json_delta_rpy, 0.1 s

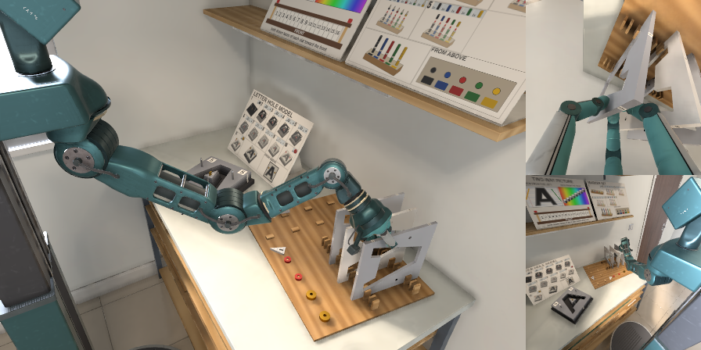R 679 -334 1054, 58 -8 -81, 13 99 -1, 2, tips 0 -15 153, 5 3 150, -5 3 151. Base. Camera 55 -792 1713, 42 72 -55, 87 -50 1

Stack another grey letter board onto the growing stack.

{"arm": {"position": {"x": -0.3, "y": -0.1, "z": 10.7}, "grip": 0.26, "middle": {"middle_x": 2.0, "middle_y": 0.5, "middle_z": -2.5}}}
